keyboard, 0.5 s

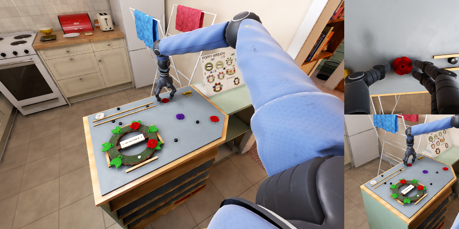R -49 641 870, 0 100 0, -94 1 -33, 57, tips 0 -40 176, 15 39 178, -15 39 178. Base. Camera 682, 0 68 73, 100 0 0

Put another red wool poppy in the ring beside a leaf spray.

> f6 x24 thumb 0 7 0 index 0 -6 0 middle 0 -5 0
